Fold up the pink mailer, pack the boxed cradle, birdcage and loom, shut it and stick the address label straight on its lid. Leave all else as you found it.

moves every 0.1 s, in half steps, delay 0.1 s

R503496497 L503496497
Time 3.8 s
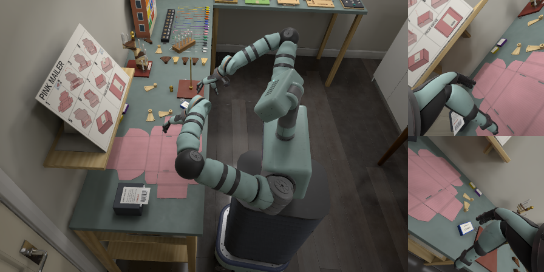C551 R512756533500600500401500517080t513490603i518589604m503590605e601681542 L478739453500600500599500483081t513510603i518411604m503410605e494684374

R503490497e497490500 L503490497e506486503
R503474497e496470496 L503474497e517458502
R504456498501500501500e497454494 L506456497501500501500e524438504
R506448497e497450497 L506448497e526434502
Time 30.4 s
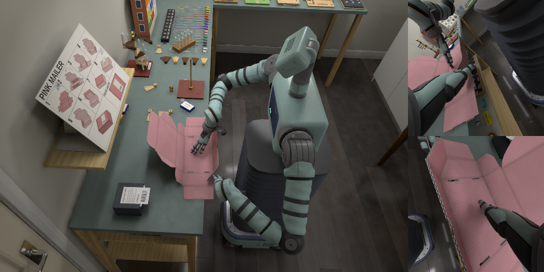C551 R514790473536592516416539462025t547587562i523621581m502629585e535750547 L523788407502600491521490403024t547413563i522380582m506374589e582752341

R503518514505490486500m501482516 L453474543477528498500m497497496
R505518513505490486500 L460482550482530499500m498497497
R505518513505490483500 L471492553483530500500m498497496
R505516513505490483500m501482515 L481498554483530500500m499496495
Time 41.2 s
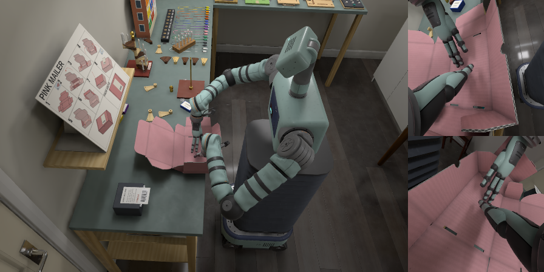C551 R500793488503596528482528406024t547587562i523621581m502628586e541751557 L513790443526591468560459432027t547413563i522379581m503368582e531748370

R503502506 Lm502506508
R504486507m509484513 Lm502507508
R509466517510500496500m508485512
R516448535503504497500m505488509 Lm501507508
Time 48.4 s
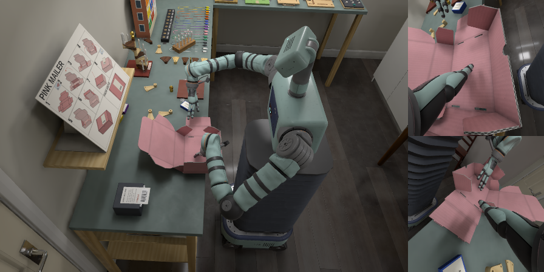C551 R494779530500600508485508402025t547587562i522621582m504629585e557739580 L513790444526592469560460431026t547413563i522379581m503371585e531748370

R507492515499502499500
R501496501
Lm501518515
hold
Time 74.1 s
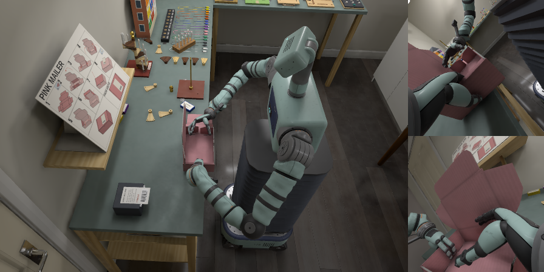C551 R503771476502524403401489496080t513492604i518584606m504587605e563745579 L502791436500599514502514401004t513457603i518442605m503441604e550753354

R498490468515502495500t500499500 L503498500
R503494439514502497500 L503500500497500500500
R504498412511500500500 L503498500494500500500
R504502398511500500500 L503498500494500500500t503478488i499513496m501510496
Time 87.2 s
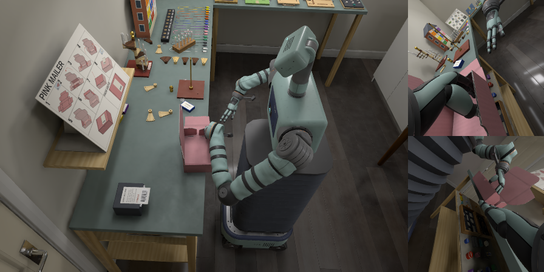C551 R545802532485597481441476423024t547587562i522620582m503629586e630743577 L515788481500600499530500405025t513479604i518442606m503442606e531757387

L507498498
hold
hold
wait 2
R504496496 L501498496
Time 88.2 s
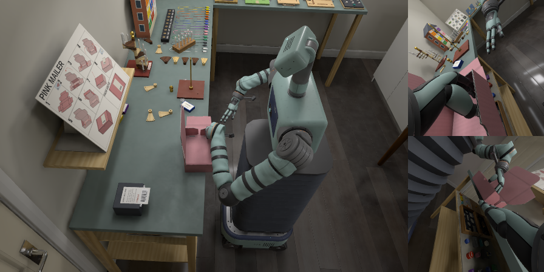C551 R545802532485597481441476423024t547587562i522620582m503629586e630743577 L516788481500600500530500405025t513479604i518442606m503442606e532757387

hold
L494498483500492500500
L487498468500480500500
L481500454500470500500
L476502447500466500500
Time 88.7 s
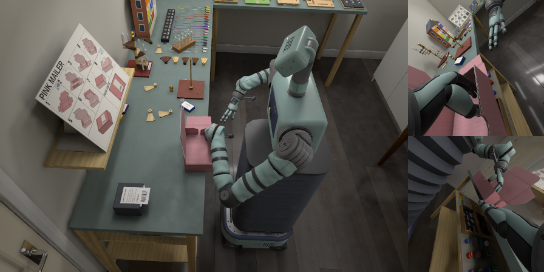C551 R545802532485597481441476423024t547587562i522620582m503629586e630743577 L514789478500600500537500407025t513479604i518442606m503442606e533758384

L473502444500464500500
L472504445500464500500
L473506447500464500500
L478510451499468501500
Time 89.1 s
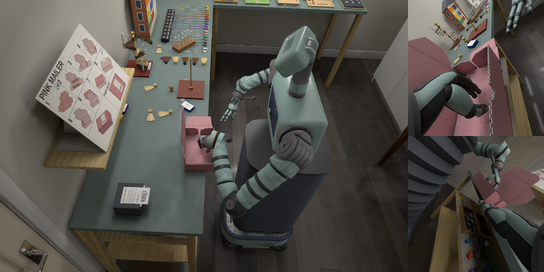C551 R545802532485597481441476423024t547587562i522620582m503629586e630743577 L507790464501600500563500423025t513479604i518442606m503442606e540760375

L487514471499480501500
L497520489
L501520499
L503516500
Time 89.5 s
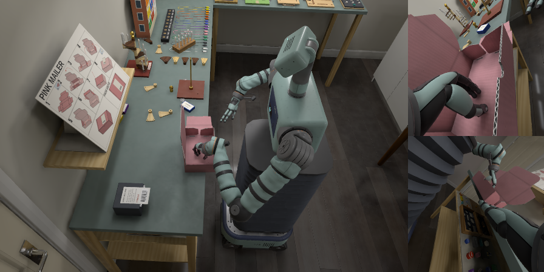C551 R545802532485597481441476423024t547587562i522620582m503629586e630743577 L504793459500600500573500431025t513479604i518442606m503442605e542761373

L503518497
Lm501500500
Lm501500500
hold
R497500497 Li501499500
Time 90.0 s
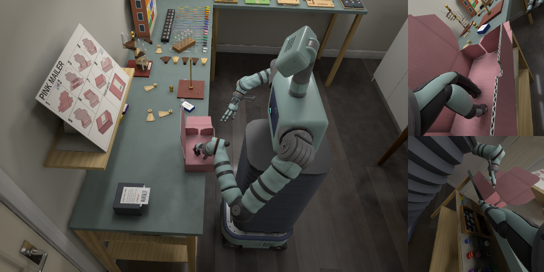C551 R546802532485597481441476423024t547587562i522620582m503629586e630743577 L504793459499600500573501431024t512479604i517443605m504443605e543761373

R488508489499504501500 Lt501500501
R477520481494508503500
R463530472493512504500
R454536464494514506500e484564456
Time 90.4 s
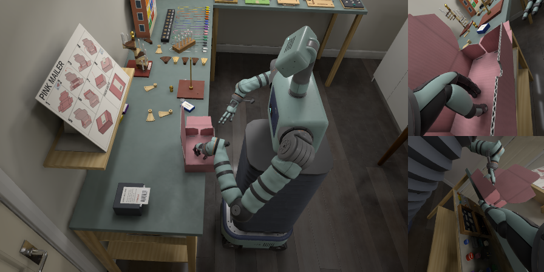C551 R542806529483596479438473426024t547587562i522620582m503629586e629747575 L505793459500600500573500431024t513478604i518442605m504442605e543761373

R453522463496510504500e477556461
R455504466 Li501500501
R470484477 Lm499500501
R481466490
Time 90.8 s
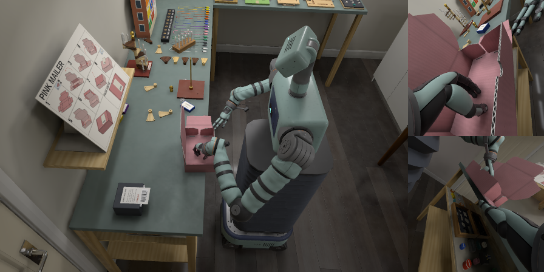C551 R532809521479595478435469431024t547587562i522620582m503628586e622759568 L504793459500600500573500431024t513479605i518442605m504443605e542761373

R473450508501488499500
R459442519504474496500
R454432525507468496500m500502497 Lm500499500
R455422524507466496500i499502498m500501499
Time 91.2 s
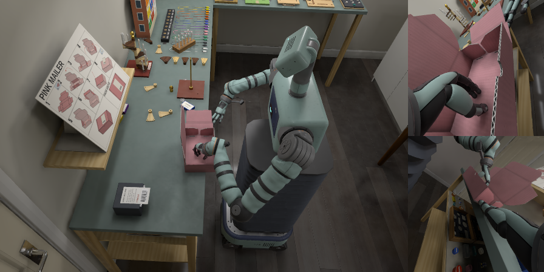C551 R526799524484596478443473422023t547587562i523618584m504628586e614755576 L504793459500600500573500431024t513479605i518443606m503443605e543761373

R456420508508464494500e408452547
R459422488511466494500i500502497
R461426465511470494500 Li500499500
R465434447513474495500i500502497
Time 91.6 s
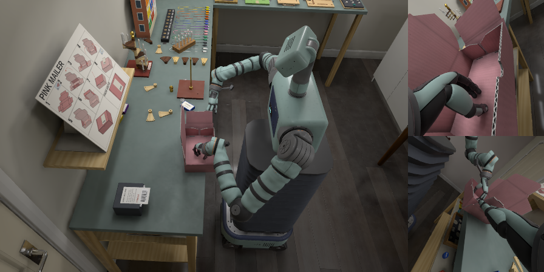C551 R516781523494598484467483407024t547587562i522620582m504628587e587742588 L504793459500600500573500431024t513479605i518443605m503442605e542761373

R470452436514478497500i500501499
R476470430515482495500
R485484441513488495500i500499501m500502498
R494492461508494497500 Lt500501500
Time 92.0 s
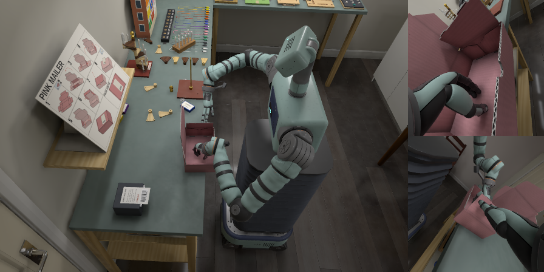C551 R511774510499600495480495402024t547587562i522621581m503628587e566739584 L504793459500600500573500431024t513479605i518443605m503442605e542761373

R498496496506498500500m500502497
R501494528m500499500
R503490558500502500500e537480525 Li500498501
R503492581497504500500m501498501e553478529
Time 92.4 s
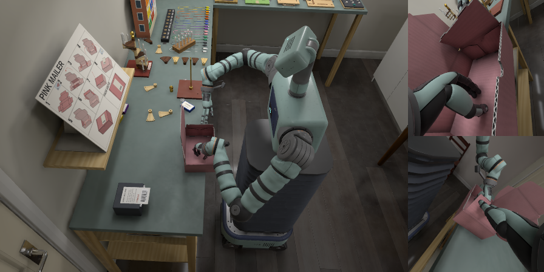C551 R511773513499600497481497402024t547587562i522620581m503627588e566738585 L504793459500600500573500431024t513479604i518443605m503442605e542761373

R498510589487500502500m501503495e560492521 Lt500500501
R493526585479494505500m501505493e555512509
R492528569479492505500m500505493
R492522545483492503500m500503496
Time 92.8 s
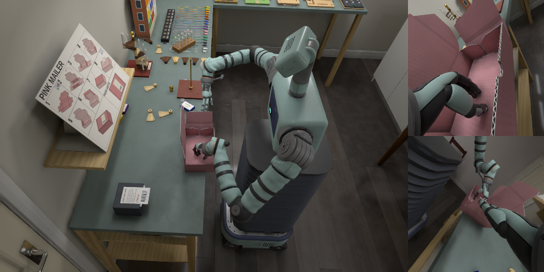C551 R510777533497598483484483403024t547587562i522620581m504627588e580738589 L505793459500600500573500431024t513479605i518443605m503442605e542761373

R495514523m500500499
hold
Rm500500499
Rm500500499
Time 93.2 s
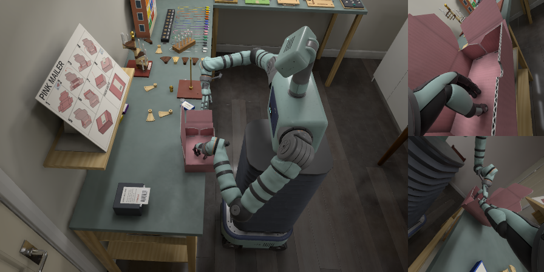C551 R510779536497598480486479403022t547587562i522620581m504625590e581739589 L504793459500600500573500431024t513479605i518443605m503442605e542761373

Rm500504496
hold
R499498499
R496498499 Lm501500500
Rm500500499 Lt500501500
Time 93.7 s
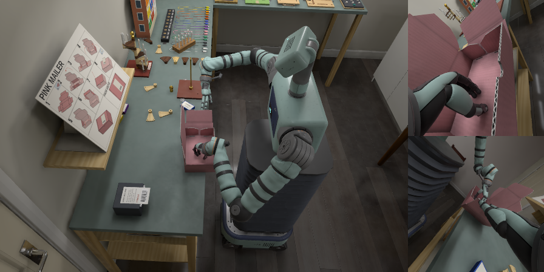C551 R510779536497598480486479403024t547587562i522620581m504628588e580739589 L504793459500600500573500431024t513479605i518443605m503442605e542761373

Rm500500499 Li501498500
hold
Rm500500499 Lt501501500m499500500
Rt501499501i500500501 Li500497501
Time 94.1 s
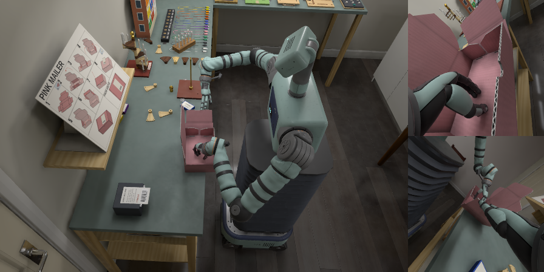C551 R509779536497598480486479403023t547587562i522620581m504625590e580739589 L504793459500600500573500431024t513479604i518443605m504442605e542761373

Rt513488507i499494507m499500500
Rt519465522i497485514m500490507
Rt506440535i496478518m500477512
Rt473424537i497478515m500473512
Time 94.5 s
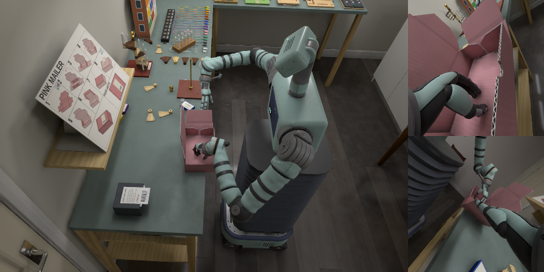C551 R509779536497598480486479403028t558577569i521615588m504622594e580739589 L504793459500600500573500431024t513479604i518443605m503442605e542761373

Rt454432523i498485509m500475506
Rt459459509i499489505m500487501 Lm500500501
Rt477477499
Rt492489497
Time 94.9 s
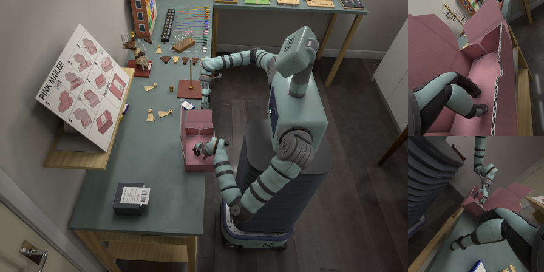C551 R509779536497598480486479403080t522497606i518591603m504591606e580739588 L504793459500600500573500431024t513479604i518443605m503443605e542761373

R500498497497500500500t493502500i500491502m500495500
R497500494490502502500t495511501i500486502m500490500
R496504490483502503500t496515501i500484501m500489500
R495506487475504506500i500488500m500489500 Lt501500501
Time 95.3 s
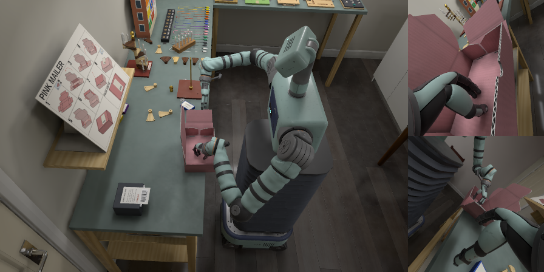C551 R509779535496597474485474405070t514498605i518579606m504583605e581742587 L504793459500600500573500431024t513479604i518443605m503443605e542761373

R494508483468504508500t499508500i500497500m500488500 Li501496501m500499501
R493510482465504508500t500502499i500496500m500495500
R493510482463506506500t500503500m500495500
R493510482465506505500t500504500i500496500m500499500
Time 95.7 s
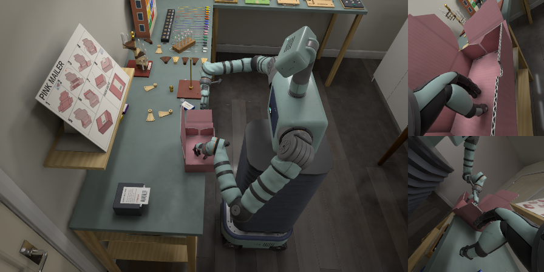C551 R508781532490589455484454413052t513508605i518572606m504572606e583749583 L504793459500600500573500431024t513479605i518442605m503442605e542761373

R493512482466504506500t499500500i500499500
R493512482465504508500t500504500i500497500m500498500
R492508479465506508500t500499500i500501500
R492504473468506508500i500501500e502546449 Lm500499500
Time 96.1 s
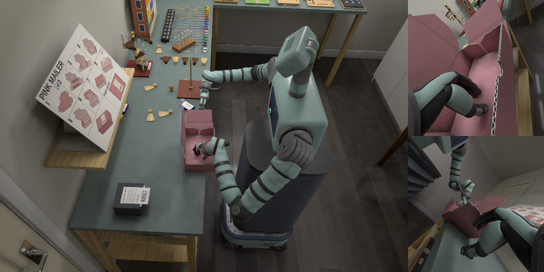C551 R506784527483570430484428432046t513510605i518568606m504571606e585761573 L504793459500600500573500431024t513479605i518442605m503442605e542761373

R494492466473502505500e497544445 Lt500501500
R496472455487494502500e492532456 Li500496501
R497458445500488500500e485514480
R497454439510486498500
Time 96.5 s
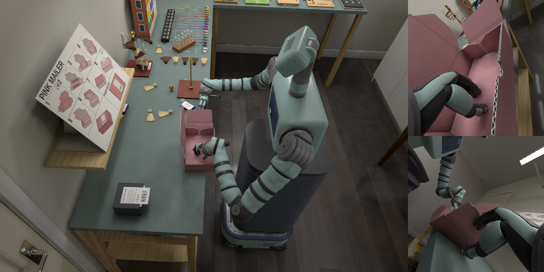C551 R504780518482558420488418444048t513509605i518570606m504569606e583768564 L504793459500600500573500431024t513479604i518442605m503442605e542761373

R497458436520484497500
R497464434525482497500 Lt501502501
R497474434531484497500
R496488441534488496500
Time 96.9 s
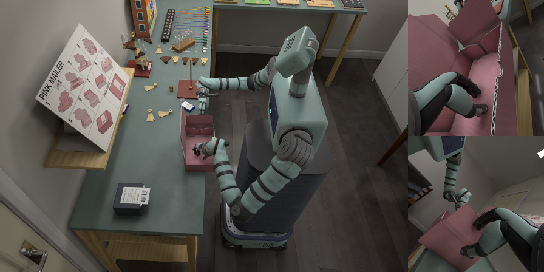C551 R504772504493570429494429430047t513509605i518569606m504569606e574764567 L504793459500600500573500431024t513479604i518442605m503442605e542761373

R498498453534490499500
R499504463534494499500 Lm500500501
R499508466537496499500
R501510467537496499500
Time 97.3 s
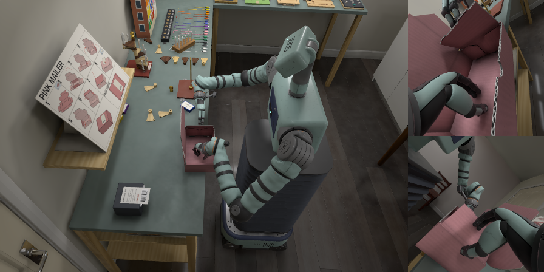C551 R504773495498587450498450413047t513509605i518569605m504569606e564759568 L504793459500600500573500431024t513479605i518443605m503442605e542761373

R499512469537496499500i500502500
R498516473537496499500
R498520479535496501500
R498524487535496501500m499502500e463484487
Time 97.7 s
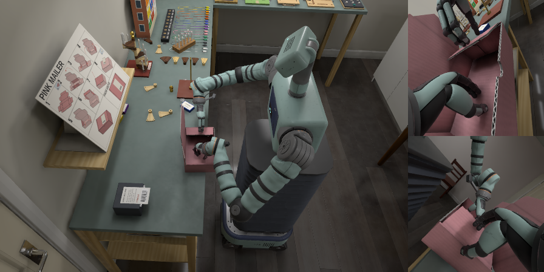C551 R504776490500596473500473404047t513509605i518570605m504568605e556754568 L504793459500600500573500431024t513479605i518443605m503442605e542761373

R500528494533498501500i500499500 Lm501500500
R500526497525498499500i500499500 Lm500500499
R500518500516498501500 Lm500500499
R499508501507500501500m500501501 Lm499500500
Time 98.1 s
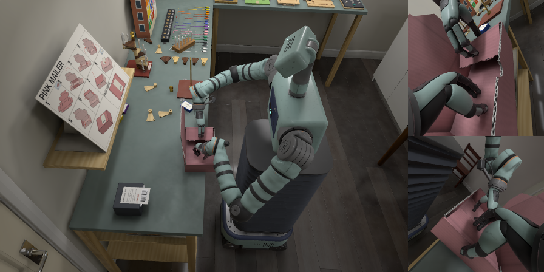C551 R504782489500600497502497400048t513509605i518570605m503570605e549751565 L504793459500600500572500431024t513479605i518442605m504442605e542761373

hold
hold
R497518497501500499500t500501500i500499500m500499500
R494532494504500498500t500504500i500495500m500495500
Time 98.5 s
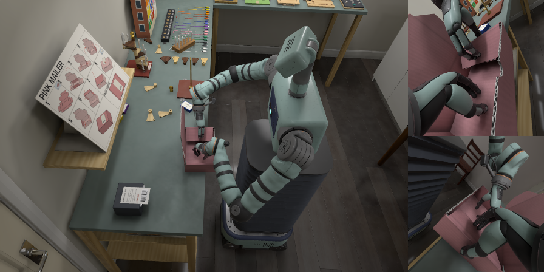C551 R504784489499600500503500400048t513509605i518570605m503571606e549752564 L504793459500600500573500431024t513479605i518442605m503442605e542761373

R494528497i501500500m500499500 Lt500503500
R497518503503500500500i500501500
R499512507504500501500t500506499i500496499m500498499
R499510507504500501500 Lm501500500
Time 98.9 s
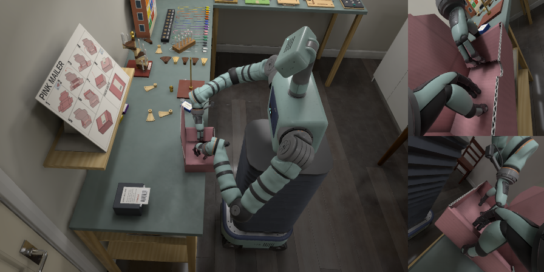C551 R503789489500600503503503400045t513512605i518569605m503569605e549753563 L504793459500600500573500431024t513479604i518443605m503443605e543761373

R500510506503500500500t500505499i500494500m500496500
R500508506503500500500t500504499i500494500m500496500
R499506507503500500500t500504500
R499502507t500504500i500495500m500497500
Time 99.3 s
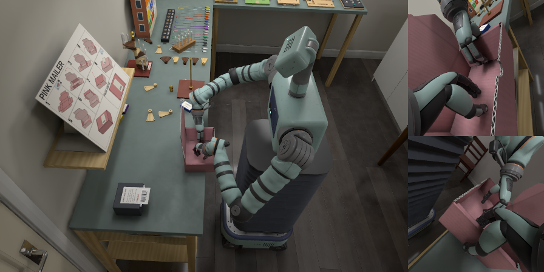C551 R503792491500600505503505400034t513517604i518564605m503565605e549753563 L504793459500600501573501431024t513479604i518443605m504443605e543761373

R502500507t500504500i500495500m500497500
R502498507m500497500
R499496507492500500500t500503500i499495500m500497500
R499496507490500499500t500503500i499494499m500496500 Li500495500m499499500
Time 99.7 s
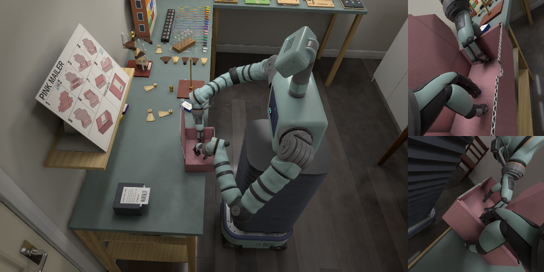C551 R503792492500600504503504400029t513521604i518563606m503563605e551754564 L504793459500600501573501431024t513479604i518443605m504443605e543761373

hold
Rt500503499i500493498m500496499 Lt500503501
R500498500t500505499i500491499m500495499 L500498500500500500500i500496501
Rt500505499i500491499m500494499 Lm500500501
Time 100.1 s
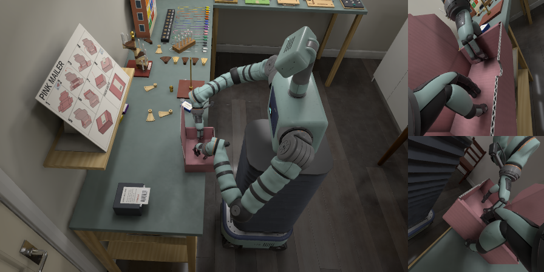C551 R503792493500600501503501400025t513524604i517561605m503562606e551754565 L505793459500600500572500431024t513478604i518442605m503442605e542761373

Rt501507499i500492499 Lt500502501i500500501
Rt501510498i500491498m500495499 Lt500499500i500503500
Rt501511497i500490498
Rt501513496i499489497m501494498 Li500504500
